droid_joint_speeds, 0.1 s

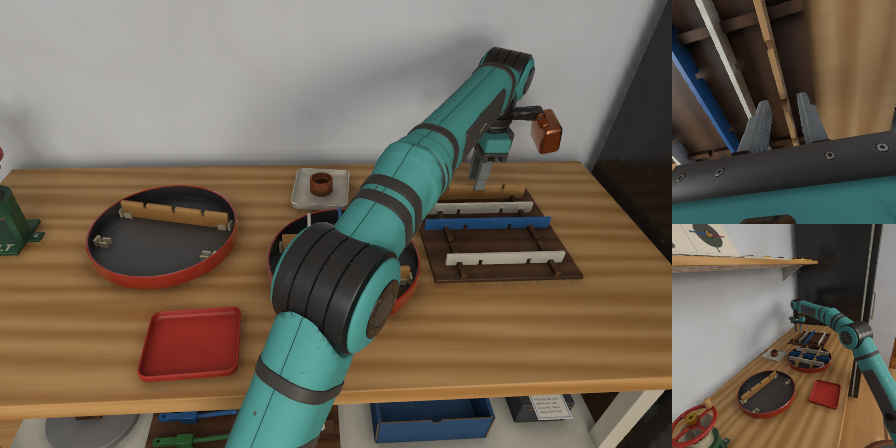R joints 30 35 52 0 92 53, 869 -459 940, 0 0 -100, 99 12 0, 30. Camera 42 -203 1475, 77 4 -63, 6 -100 2

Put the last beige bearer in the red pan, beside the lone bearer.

[0.00, -0.01, 0.12, 0.00, -0.10, 0.00, 0.84]
